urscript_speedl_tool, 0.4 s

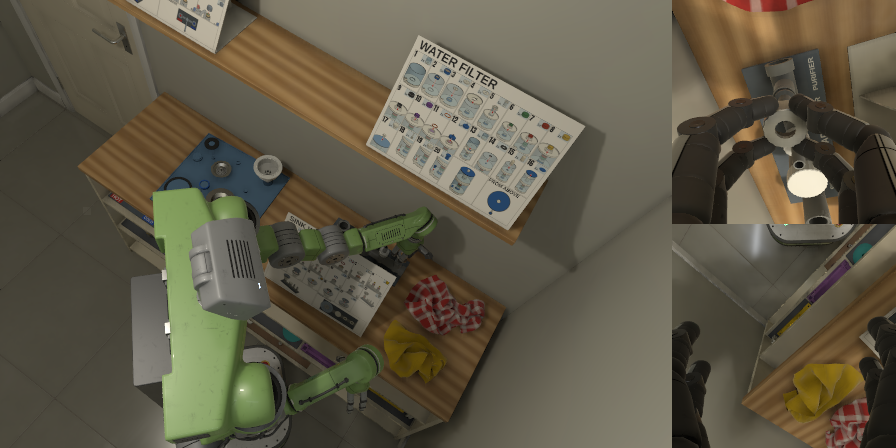R 220 1518 280, 0 100 0, -20 0 98, 126, tips 18 -74 147, 18 74 147, -18 74 147, -18 -74 147. L 433 1623 749, 0 100 0, -76 0 -65, 7, tips 20 11 144, 18 -12 145, -18 -14 145, -18 15 145. Base. Camera 1775, 10 88 46, 99 -12 0

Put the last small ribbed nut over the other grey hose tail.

speedl(in_tool([0.000, 0.000, 0.000, 0.00, 0.00, 0.00]), a=5) # right
rq_move(0) # right
set_thumb([0.000, 0.000, 0.000]) # right
set_index([0.000, 0.000, 0.000]) # right
set_middle([0.000, 0.000, 0.000]) # right
set_ring([0.000, 0.000, 0.000]) # right
speedl(in_tool([0.001, 0.000, 0.051, 0.00, 0.00, 0.00]), a=5) # left
rq_move(255) # left
set_thumb([0.000, 0.000, 0.000]) # left
set_index([0.000, 0.000, 0.000]) # left
set_middle([0.000, 0.000, 0.000]) # left
set_ring([0.000, 0.000, 0.000]) # left
set_base([0.000, 0.000, 0.000])
